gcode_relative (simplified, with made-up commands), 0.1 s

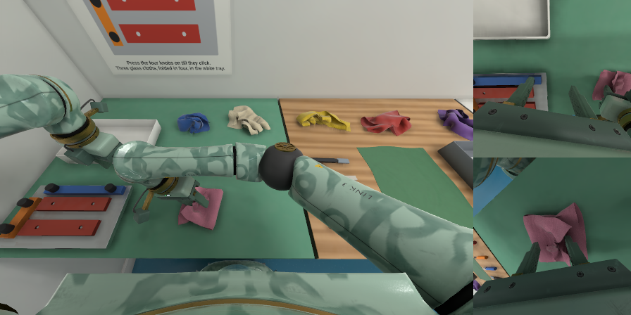R 324 118 834, -8 -39 -92, 16 90 -40, 50. L 395 324 924, 0 0 -100, -25 -97 0, 70. Base. Head 0 55. Camera 167 0 1293, 57 0 -82, 0 -100 0

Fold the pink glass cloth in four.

T1 G91 G1 X0.1 Y2.0 Z0.4 A0.7 B-0.2 C0.5 S49.6
